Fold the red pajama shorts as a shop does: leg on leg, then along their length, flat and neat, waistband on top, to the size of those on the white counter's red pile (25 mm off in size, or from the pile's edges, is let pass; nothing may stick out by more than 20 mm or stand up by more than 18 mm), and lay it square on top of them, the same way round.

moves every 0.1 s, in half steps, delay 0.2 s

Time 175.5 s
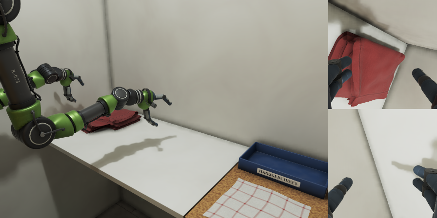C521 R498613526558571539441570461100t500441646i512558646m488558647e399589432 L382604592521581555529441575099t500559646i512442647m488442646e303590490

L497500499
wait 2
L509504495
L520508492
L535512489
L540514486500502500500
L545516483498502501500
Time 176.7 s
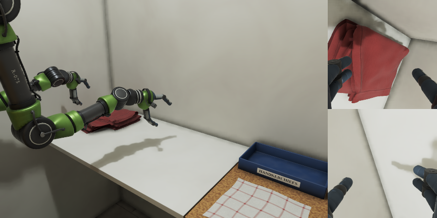C521 R498613526558571539441570461100t500441646i512558646m488558647e399589432 L391608589521581554530442575099t500559646i512442647m488442646e306590493

L560524481
L560524481
L559526479497500499500
L555528481
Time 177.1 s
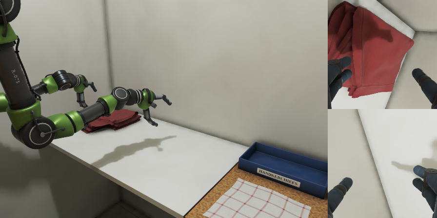C521 R498613526558571539441570461100t500441646i512558646m488558647e399589432 L401612586521582554531442576099t500559646i512442647m488442646e311590496

L553528482497502499500
L548528484498502501500
L545528486
L537530488
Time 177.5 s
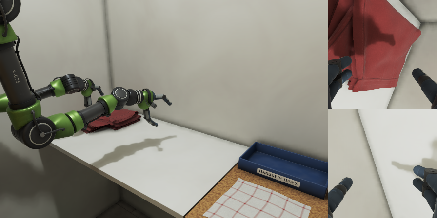C521 R498613526558571539441570461100t500441646i512558646m488558647e399589432 L410616583521582553531443576099t500559646i512442647m488442646e317589499

L533530490
L525528492
L521526494
L515526494
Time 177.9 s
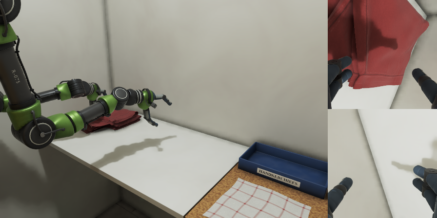C521 R498613526558571539441570461100t500441646i512558646m488558647e399589432 L417622581521583552532444576099t500559646i512442647m488442646e322588500

L512526496
L508524498
L505522497
L504520498
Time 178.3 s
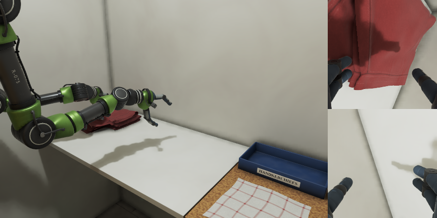C521 R498613526558571539441570461100t500441646i512558646m488558647e399589432 L420627580521583552532444576099t500559646i512442647m488442646e324588501

L502518499
L500516500
L497514499
L497512499
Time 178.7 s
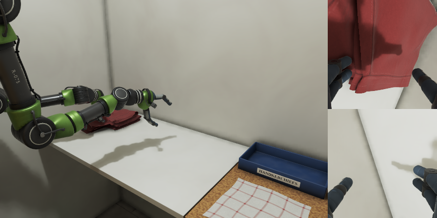C521 R498613526558571539441570461100t500441646i512558646m488558647e399589432 L421630580521583552532444576099t500559646i512442647m488442646e325587502

L497510499
L497508499
Li500499499
hold
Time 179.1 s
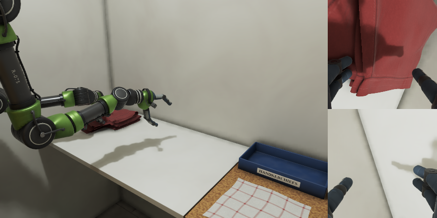C521 R498613526558571539441570461100t500441646i512558646m488558647e399589432 L421632580521583552532444576099t500559646i512443647m488442646e326587502

hold
Li500497500
hold
Lm500499500
Li500496501
L496504502m500498501
L495504503i500496500
L491506505
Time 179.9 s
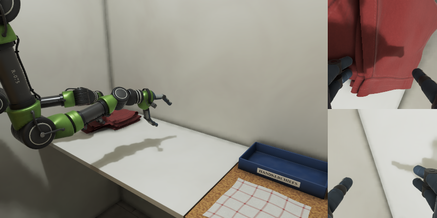C521 R498613526558571539441570461100t500441646i512558646m488558647e399589432 L421632580521583552532444577099t500559646i512443647m488443646e326587502

L488506506
L486506507i500496500
L484506508m500499499
L483506506i500495499
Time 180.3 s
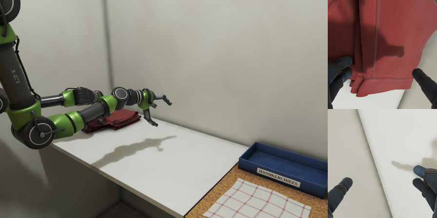C521 R499613526558571539441570461100t500441646i512558646m488558647e399589432 L421632581521583551531444577099t500559646i512443647m488442647e326587502

L485506506
hold
R497498499 L490506503
Lm500498500
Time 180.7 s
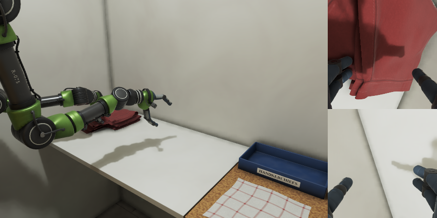C521 R499613526558571539441570461100t500441646i512558646m488558647e399589432 L419632582521583551531444577099t500559646i512443647m488443647e324588502

Li500494500
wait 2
L493506499i500494499m500497499
L490504498
L489504497i500493499
L488504495m500497500
L489504492
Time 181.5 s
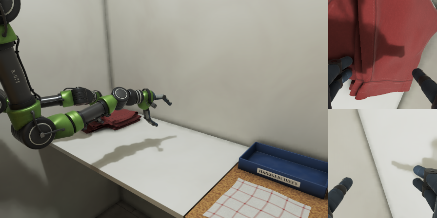C521 R498613526558571539441570461100t500441646i512558646m488558647e399589432 L419632582521583551531444577099t500559646i512443647m488442646e324588501

L489504492i500492499
L489504492
hold
Li500491498
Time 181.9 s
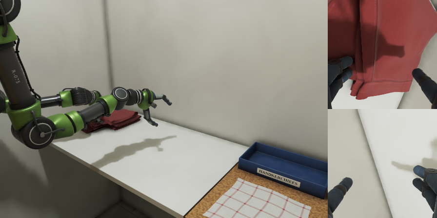C521 R498613526558571539441570461100t500441646i512558646m488558647e399589432 L418632581521583552531444577098t500559646i512444647m488443647e323588501

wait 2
L496502497i500491498
L496498497i500491498m500496499
L496494497i500491498
L496490497
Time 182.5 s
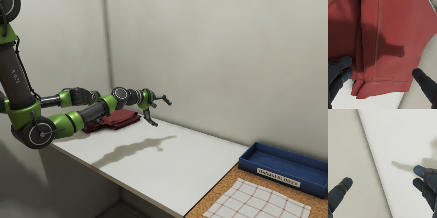C521 R498613526558571539441570461100t500441646i512558646m488558647e399589432 L417632581521583552531444576099t500559646i512443647m488443647e322588500

L498486496
L499482498m500499500
L499480498i500499500m500502501
L496478500i500505501
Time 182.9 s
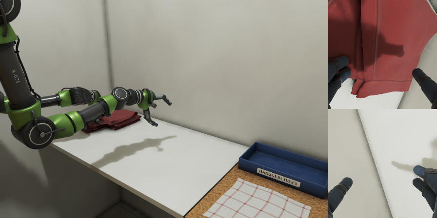C521 R498613526558571539441570461100t500441646i512558646m488558647e399589432 L417631580521583552532444577103t500559646i512437646m488440646e322588500

L493478499i500507502
L490476498
L486474498m500501500
L480472497
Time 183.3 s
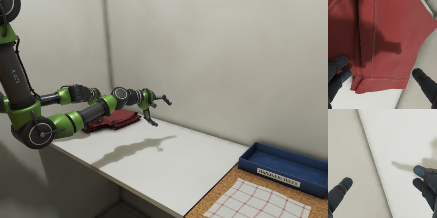C521 R498613526558571539441570461100t500441646i512558646m488558647e399589432 L417628580521583552532444576102t500559646i512438646m488441647e321588500

L476470497i500501500
L471470497498502501500
L469468496
L464468496
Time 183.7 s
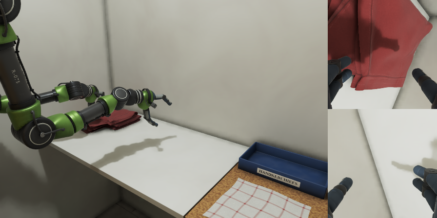C521 R498613526558571539441570461100t500441646i512558646m488558647e399589432 L414624580521583552532444576100t500559646i512441647m488442647e319589499

L460466496
L457466495
L454466494498502501500
L453466495
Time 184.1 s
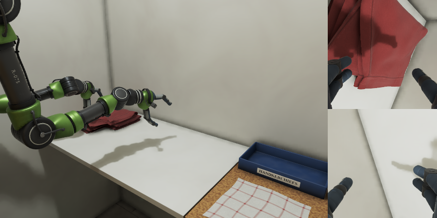C521 R498613526558571539441570461100t500441646i512558646m488558647e399589432 L409618579521583551533445577100t500559646i512442647m488442647e315589497

L451466496498502501500
L450466494
L452468493
L453468495498502501500
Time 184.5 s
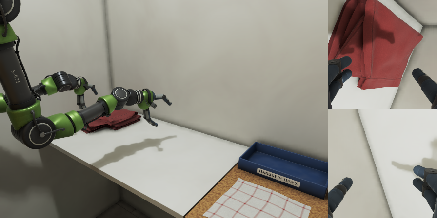C521 R498613526558571539441570461100t500441646i512558646m488558647e399589432 L402613579522584550534445577100t500559646i512442647m488442647e309590495

L454470494
L457472495
L459476494
L461476495
